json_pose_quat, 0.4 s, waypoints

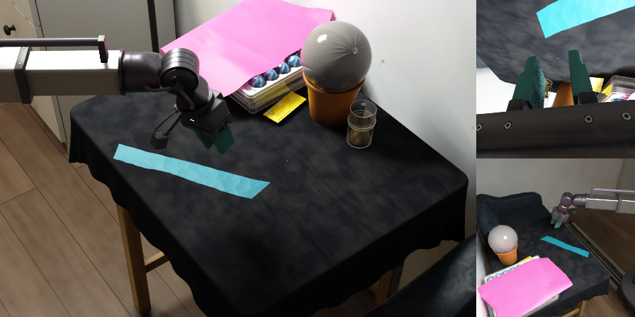R 662 -436 134, 28 -20 -94, -19 95 -26, 30. Camera 56 -1354 1199, 41 57 -71, 81 -59 -1
{"arm": {"position": [0.662, -0.436, 0.134], "rotation": [0.130, -0.114, 0.978, -0.117], "gripper": 0.030}}

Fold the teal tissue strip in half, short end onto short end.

{"arm": {"position": [0.662, -0.436, 0.034], "rotation": [0.134, -0.114, 0.977, -0.121]}}
